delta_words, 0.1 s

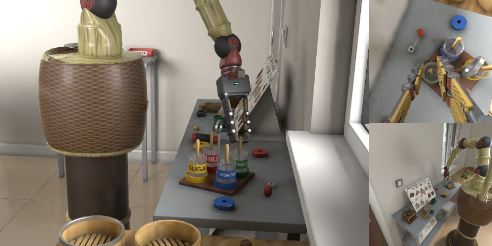R 168 466 1435, 12 88 -46, -97 1 -25, 28. Camera 603, 0 29 96, 100 -1 0

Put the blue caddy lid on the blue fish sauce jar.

R right 6 up 21 near 29 cw 6
